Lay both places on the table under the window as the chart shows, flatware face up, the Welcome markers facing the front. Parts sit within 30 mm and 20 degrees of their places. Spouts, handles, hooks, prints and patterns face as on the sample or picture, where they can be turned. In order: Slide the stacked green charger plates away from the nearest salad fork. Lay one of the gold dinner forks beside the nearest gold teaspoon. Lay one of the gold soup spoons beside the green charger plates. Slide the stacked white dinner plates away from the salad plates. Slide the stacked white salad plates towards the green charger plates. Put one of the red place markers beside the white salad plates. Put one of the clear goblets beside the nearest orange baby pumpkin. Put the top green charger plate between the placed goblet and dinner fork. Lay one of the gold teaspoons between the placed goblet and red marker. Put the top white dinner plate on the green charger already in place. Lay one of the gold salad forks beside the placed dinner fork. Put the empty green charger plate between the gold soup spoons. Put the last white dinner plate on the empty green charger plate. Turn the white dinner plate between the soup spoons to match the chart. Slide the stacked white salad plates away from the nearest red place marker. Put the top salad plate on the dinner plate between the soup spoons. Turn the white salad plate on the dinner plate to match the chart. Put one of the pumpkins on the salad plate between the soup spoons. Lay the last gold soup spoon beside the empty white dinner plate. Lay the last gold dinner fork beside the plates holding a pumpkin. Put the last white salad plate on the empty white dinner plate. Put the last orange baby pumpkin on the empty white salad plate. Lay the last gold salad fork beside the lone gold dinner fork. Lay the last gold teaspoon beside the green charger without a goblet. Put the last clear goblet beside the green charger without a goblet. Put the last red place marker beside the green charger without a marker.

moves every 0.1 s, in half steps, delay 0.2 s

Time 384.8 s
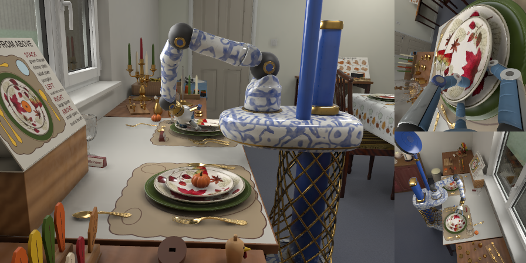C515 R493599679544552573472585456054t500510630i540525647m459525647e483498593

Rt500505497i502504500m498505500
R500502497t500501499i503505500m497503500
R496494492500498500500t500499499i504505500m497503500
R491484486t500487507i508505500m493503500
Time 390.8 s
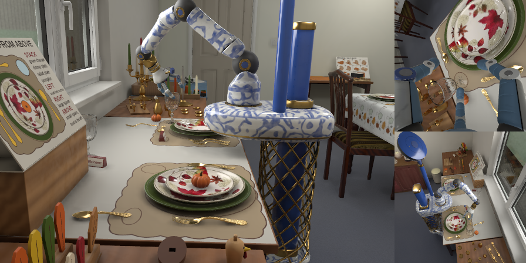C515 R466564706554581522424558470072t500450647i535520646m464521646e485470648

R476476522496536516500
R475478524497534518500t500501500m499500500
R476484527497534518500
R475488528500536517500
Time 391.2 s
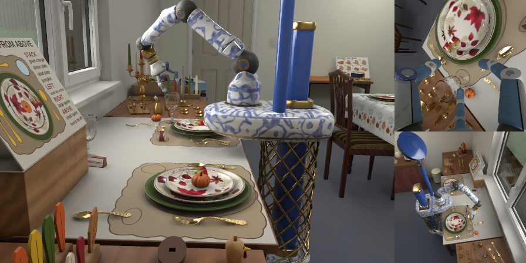C515 R460559710547588506413548489081t500451647i542524647m458524647e486472656

R473490530500536517500
R472494532502534518500
R473500535502534518500
R473504537504534518500
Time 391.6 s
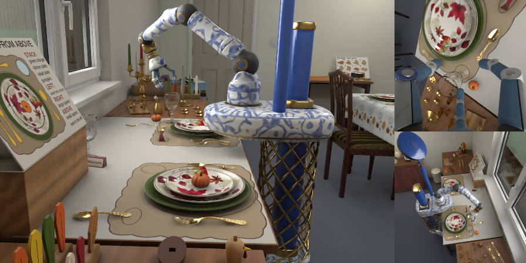C515 R455557716536593495408536512081t500451647i542524647m458524647e486475663

R474510540506534516500
R475514541507534517500
R476522544507534517500
R476526547507536517500
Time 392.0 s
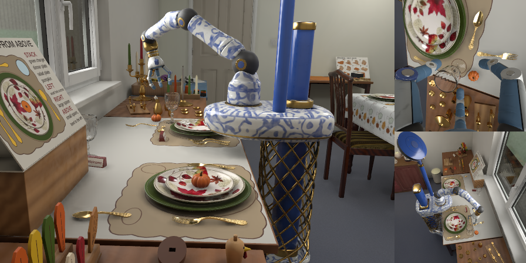C515 R448559724523597491410525536081t500451647i542524647m458524647e486480670

R477536550508536516500
R478546551511534515500
R481560553512534514500
R481572553512534514500
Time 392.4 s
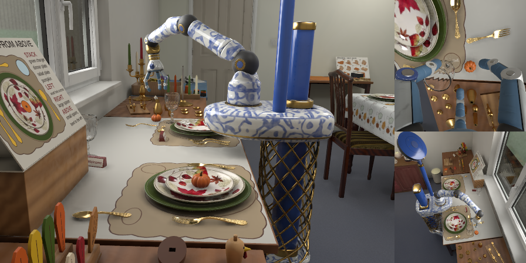C515 R443566734510599492420513559081t500451647i542524647m458524647e486487677

R487584549511528513500
R490586537510522510500
R495572524508514506500
R496554512505508504500
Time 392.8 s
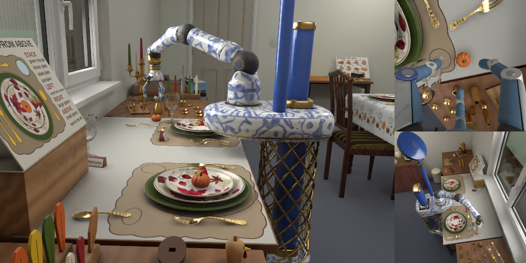C515 R440582744501600498434502575081t500451647i542524647m458524647e485497682

R499530504
hold
R500500500
hold
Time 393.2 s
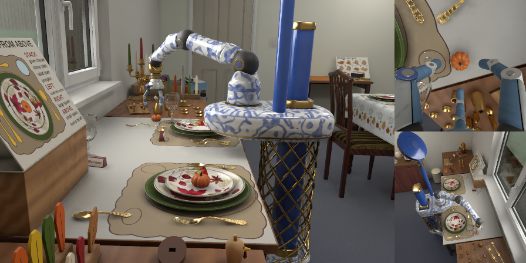C515 R439590745500600500437500577081t500451647i542524647m458524647e485501683

R500502500t500503500i498499500m502499500
R500520500i496498500m504498500
R501540498t500512498i485491497m515491497
R500562500t500503500i497498500m503499500
R500570500502500501500t500509499i490494498m510494498
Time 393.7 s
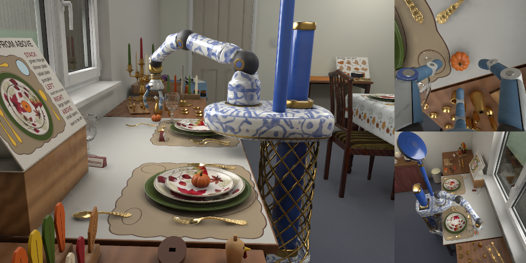C515 R439592745500600500436500577075t500454647i539523647m461523647e484503684

R501562498t500497501i505503501m495503501
R501544498
R500522500
hold
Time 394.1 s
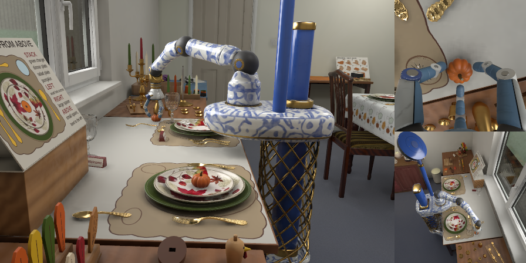C515 R439605745499600500436499577062t500460646i533519646m467519646e483510685

hold
hold
hold
Rt500503500i498499500m502499500
Rt500505500i496498500m504498500
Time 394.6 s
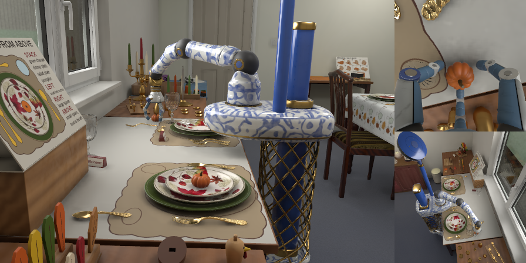C515 R439607745499600500436499577070t500457647i537521646m463521646e483511685

Rt500505500
Rt500505500i496498500m504498500
Rt500506500i496498500m504497500
Rt500506500i496498500m504497500
Rt500506500i496497500m504498500
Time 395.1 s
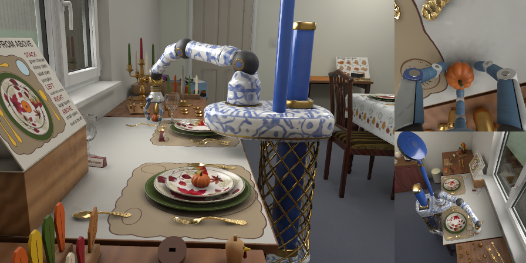C515 R439607745499600501436499577058t500464647i533519646m468519646e483511685

Rt500503500i496497500m500500501
Rt500502499i498499499m502499499
Rt500506498i494496498m508495498
Rt500510497i489494497m513492496
R502496501t500511497i487493496m513492496
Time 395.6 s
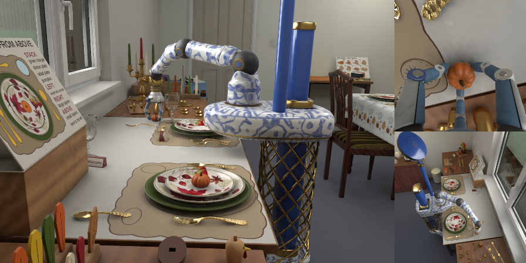C515 R439607745499600500436499577051t500469647i530517646m470517646e483511685

R502486501
R500470500i488493496
R500446500e497470490
R500428500498500499500
R500428500
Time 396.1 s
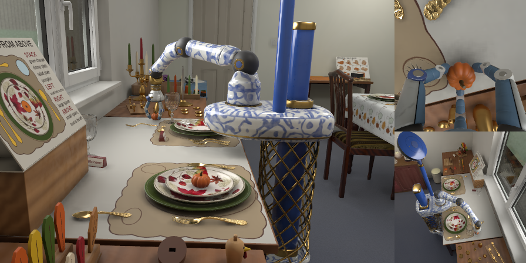C515 R439603745499600500436499577050t500469647i529517646m470517646e483507684

R500444500
R500468500
hold
hold
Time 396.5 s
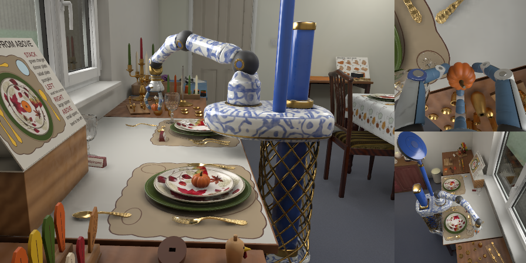C515 R439590745499600500436500577050t500469647i529517646m470517646e484501683

hold
R501472498
R501442498
R504422498
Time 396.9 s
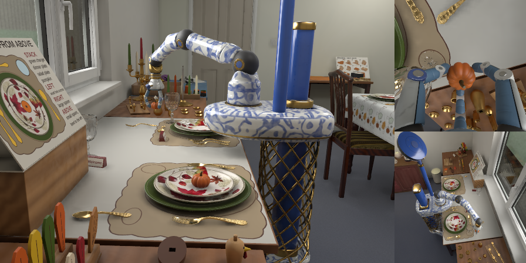C515 R439588745500600500436500577050t500469647i529517646m470517646e485500683

R508416496
R518406488
R530400479
R550408465
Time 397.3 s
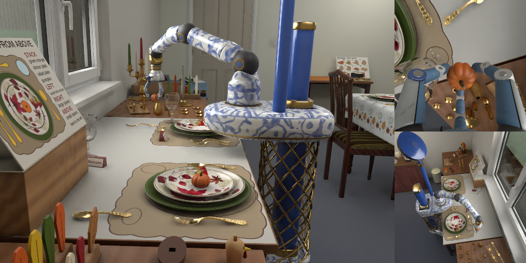C515 R441573745499600500436499577050t500469647i529517646m470517646e487489680

R567426455
R581454442
R588482436
R592508433
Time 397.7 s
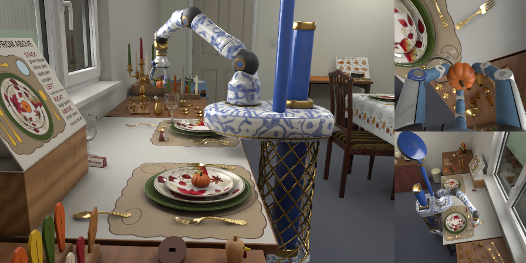C515 R452556737499600500436499577050t500469647i529517646m470517646e495469669

R590524434e541446450
R587538434
R583548436
R579556439
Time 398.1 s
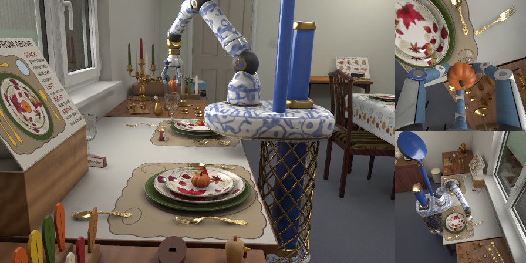C515 R470558724498600500436499577050t500469647i529517646m470517646e504457659

R576560439
R573562439
R570566440
R567570442
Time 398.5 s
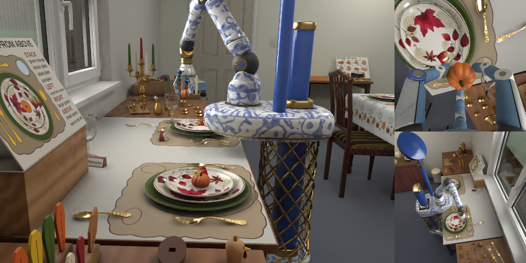C515 R488572709499600500436499577050t500469647i529517646m470517646e510452656

R563576444
R553584454500500500500
R540588465
R524582480
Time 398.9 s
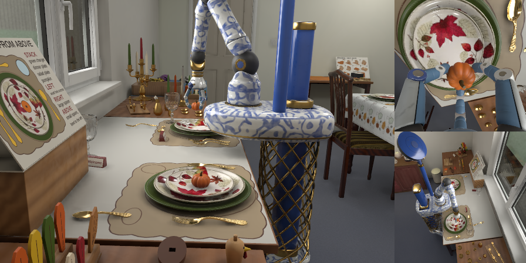C515 R500586699499600500437499577050t500469647i529517646m470517646e511454662

R510568490
R502546497
R500528500
R500514500
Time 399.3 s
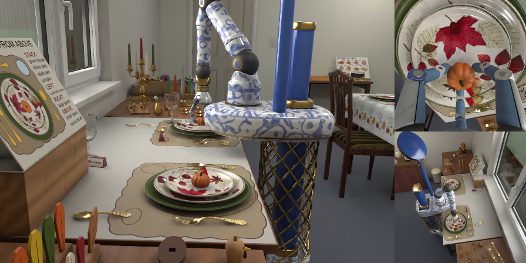C515 R504603695499600500437499577050t500469647i529517646m470517646e510462675

hold
hold
hold
Rt500505498i494496498m507496498
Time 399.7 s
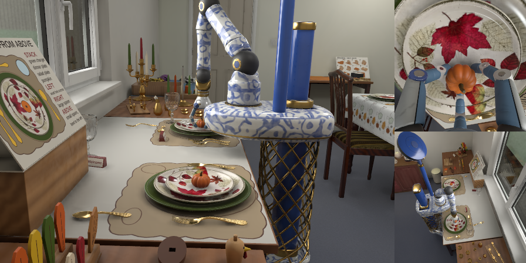C515 R504605696499600500437499577033t500476645i521513644m478512644e510464678

Rt500498501i501500501m499501501
Rt500486502i512507503m488507503
Rt500478503i519511504m481511504
R500498500t500482502i517510503m483510503
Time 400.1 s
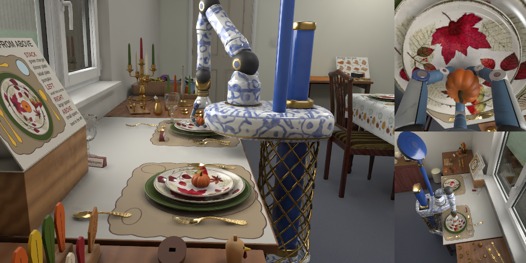C515 R504605696499600500437499577028t500478644i519511643m481511644e510464678

Ri510506501m490506501
hold
R500496500
R500482500
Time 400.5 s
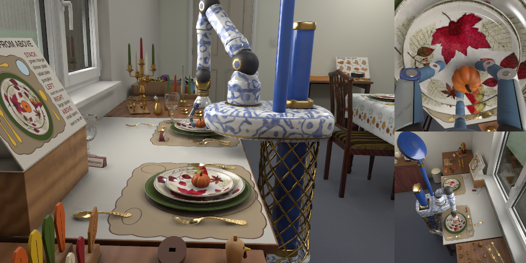C515 R504605696499600500437499577069t500457647i537521647m463521647e510464677

R500464500
R500442500
R500430500
R500436500
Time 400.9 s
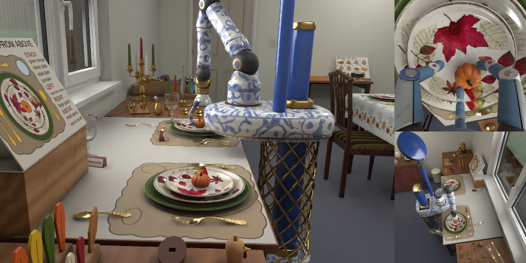C515 R504598696499600500437499577071t500457647i538522647m462522647e511458670

R500452500
R500474500
R500490500
hold
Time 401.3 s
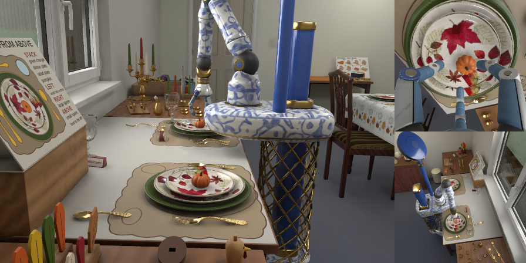C515 R504588695498600500437499577071t500457647i538522647m462522647e514452660

hold
R488484503500502500500t500506500i495497500m505497500
R473470507500504500500t500512500i490494500m510494500
R445468515500510500500t500513500i490494500m511494500
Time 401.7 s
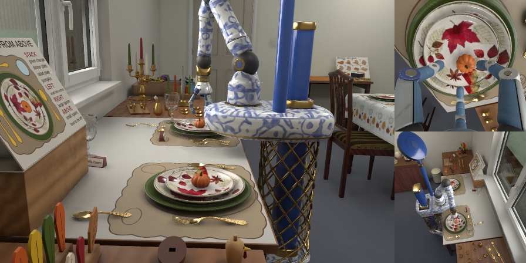C515 R504587695499600500437499577071t500457647i538522647m462522647e514452659

R418478522500516500500t500513500i489494500m511494500
R401488527500520500500t500506500i490494500
R397492527500520500500t500506500i495497500m505497500
R395496526500520500500t500502499i499499499m502499499
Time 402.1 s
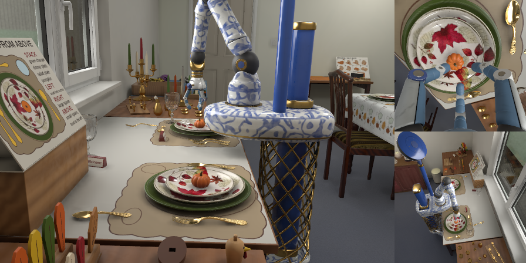C515 R491581699499600500443499582042t500473647i526515647m474515647e507454655

R394500527500520500500t500506498i496497498m506496498e436544493
R393504529502520501500t500501500i498499500m502499500
R396504528502520501500t500502499i497498499m503498499
R396506528500520503500t500505498i493496497m507496497
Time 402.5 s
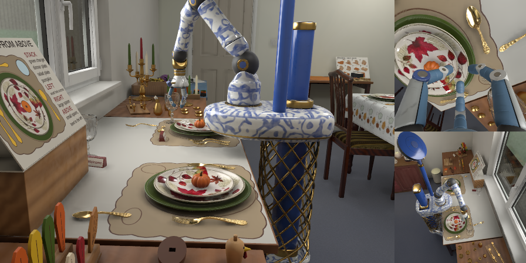C515 R469581704500600500456500590030t500478646i521512646m480512646e494463653

R396510528500522503500t500499501i500500501m500500501
R396514528500522503500
R399516528502520501500m496502502
R406522528502518501500
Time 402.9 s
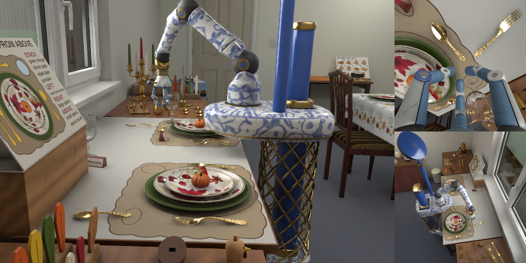C515 R447582710500600500470500596025t500479646i518510645m483510646e483475655

R418528525500516503500t500499500i501501500
R443532518500512503500
R467532511500506503500
R488522506
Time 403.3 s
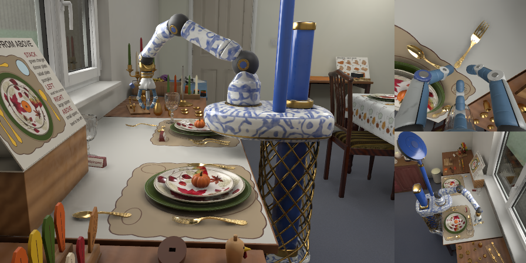C515 R427588715500600500483500599031t500477647i520512647m480512647e475491660

hold
R500500500
hold
hold
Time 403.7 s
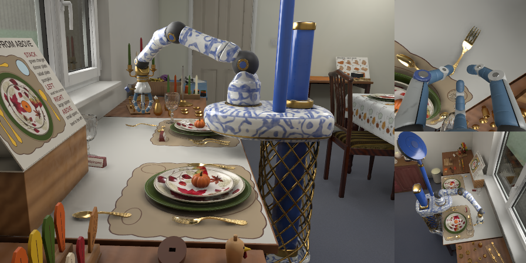C515 R426591715500600500484500599031t500476647i520512647m480512647e474493661

hold
R500516500
R499534502
R498554503500498500500
R499564502
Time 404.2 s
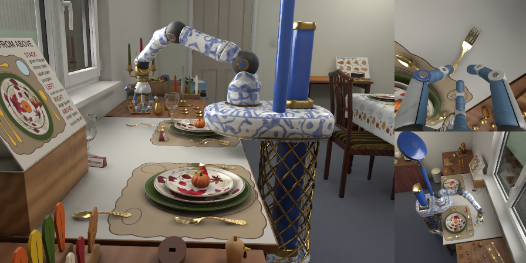C515 R426593715499600500484500599031t500476647i520512647m480512647e474495661

R499562502
R499550502500498503500
R500538500
R501526498
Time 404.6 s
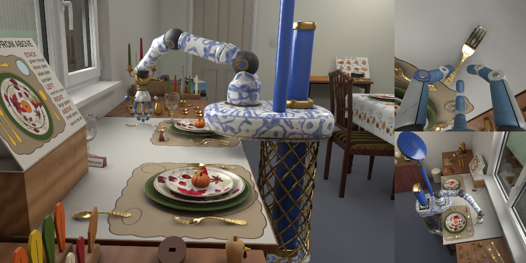C515 R425605716500600500483500599031t500476647i520512647m480512647e472503664

R500514500500500500500
hold
hold
R501498498t500503500i498499500m502499500
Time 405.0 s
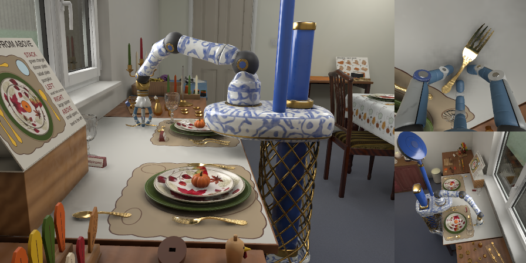C515 R425609716499600500482500598031t500476647i520512647m480511646e472505665

R501492498t500505500i496498500m504498500
R500490497t500505500m504498500
Rt500505500i496497500m504498500
R501498498t500505500i496497500m504498500
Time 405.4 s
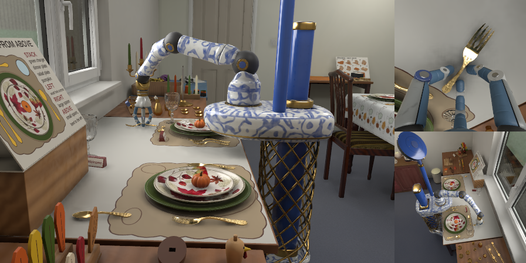C515 R425608716499600500482500598025t500480647i518510647m482510647e472504664

Rt500505500i496497500m504498500
Rt500505500i495498500m504497500
Rt500505500i495498500m504497500
Rt500500499i495497500m505497500
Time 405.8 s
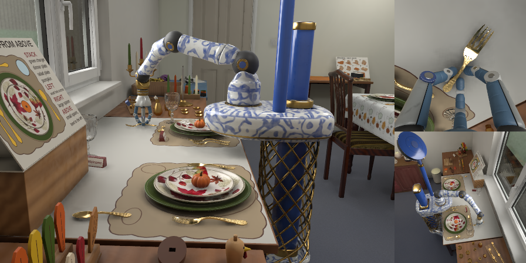C515 R425608715499600500482500598014t500486647i514507647m486508647e472503664

Ri495497499m505497499
Rt500500499i495496499m506496499
Ri495496500
Rt500501500i496497500m505496500
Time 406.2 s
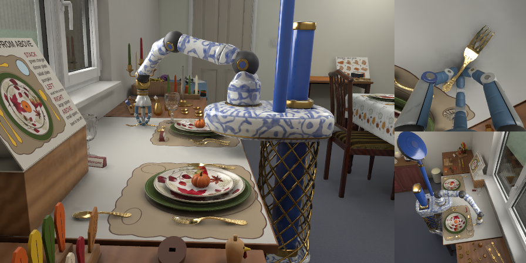C515 R425608715499600500482500598008t500485647i508506647m491506647e472503664

Rt500504498i497498497m503497497
Rt500507496i493496494m507495494
R500498500t500509496i491494493m509494493
R500486500
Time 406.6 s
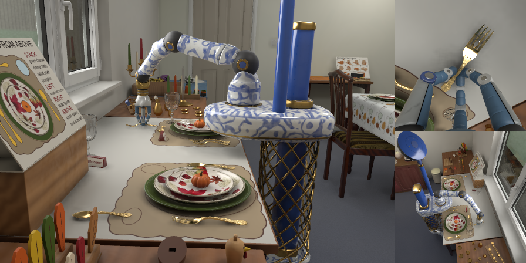C515 R425608715499600500482500598004t500485647i506504646m493504646e472503664

R500470500
R500446500
R500428500e507460480
R501430498e507462483
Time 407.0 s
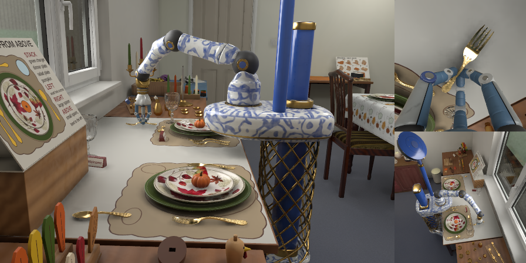C515 R425602715499600500482500598003t500486647i506504646m494504646e473499663

R501444498
R500468500
hold
hold
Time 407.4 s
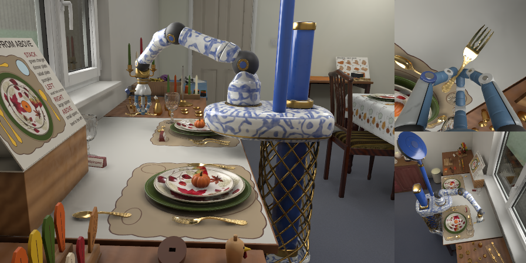C515 R426591715498600500482500598003t500486647i506504646m494504646e474493660

hold
hold
B500505500
B500514500
B500524500
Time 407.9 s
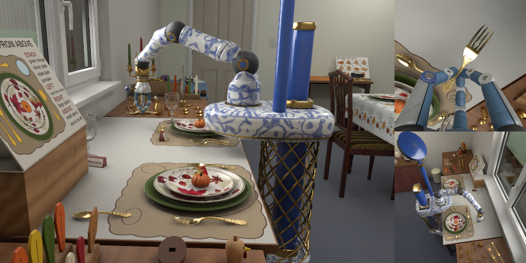C515 R426591715499600500482500598003t500486647i506504646m494504646e474493660

B500534500
B501542500
B501549500
B501553500
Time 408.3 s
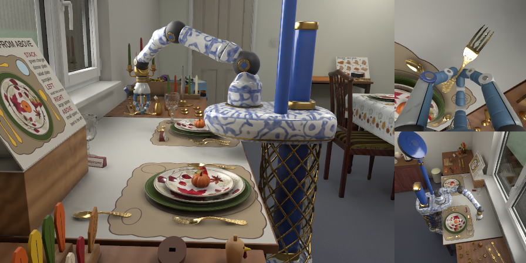C515 R426591704499600499482500598003t500486647i506504646m494504646e474493647

B501557500
R500498500 B501559500
B501560500
B500558500
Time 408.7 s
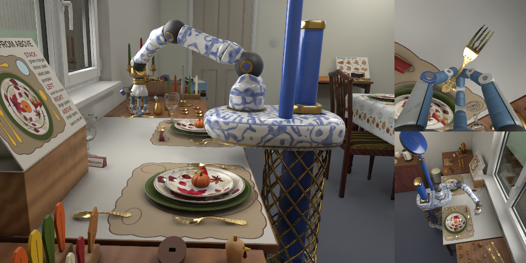C515 R425591682499600500482500598003t500486647i506504646m494504646e474493624

B500554501
B500548501
B501542500
B501533500
